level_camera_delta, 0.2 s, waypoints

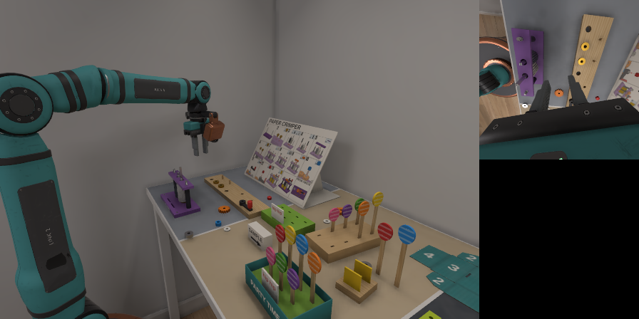R -160 290 1015, 0 100 -1, 67 1 74, 35. Base. Camera 1281, -1 31 95, 100 4 0

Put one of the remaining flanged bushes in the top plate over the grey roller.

R528510520501482499500
